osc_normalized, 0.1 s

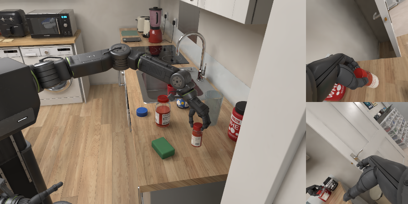R 445 -17 141, 31 95 0, 95 -31 0, 78, tips 13 -6 105, 17 84 106, 3 84 105, -11 85 102, -23 83 88. L 617 495 151, 5 -1 -100, -100 7 -5, 29, tips 23 -19 104, 19 -62 105, 4 -61 106, -8 -36 47, -18 -35 43. Camera 875 -180 680, -50 70 -51, 81 58 0

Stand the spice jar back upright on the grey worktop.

[0.000, 0.000, 0.000, 0.000, 0.000, 0.000, -0.93, 0.000, 0.000, 0.000, 0.000, 0.000, 0.000, 0.000, 0.000, 0.000, 0.000, 0.000, 0.000, 0.000, 0.000, 0.000, 0.033, 0.059, -0.016, -0.005, 0.013, 0.100, 0.65, 0.000, 0.000, 0.000, 0.000, 0.000, 0.000, 0.000, 0.000, 0.000, 0.000, 0.000, 0.000, 0.000, 0.000, 0.000]
